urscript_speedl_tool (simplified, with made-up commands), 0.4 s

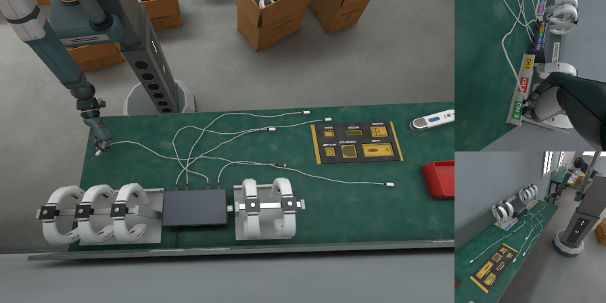R -545 877 320, -41 71 -58, 80 -2 -60, 2, tips 15 34 124, 16 57 126, 6 45 63. Base. Camera 989, -3 94 33, 100 3 0

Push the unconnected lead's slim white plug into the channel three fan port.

speedl(in_tool([0.000, 0.001, 0.000, 0.00, 0.00, 0.00]), a=5)
rq_move(255)
set_thumb([0.000, 0.000, 0.000])
set_index([0.000, 0.000, 0.000])
set_middle([0.000, 0.000, 0.000])
set_base([0.326, 0.034, 0.543])
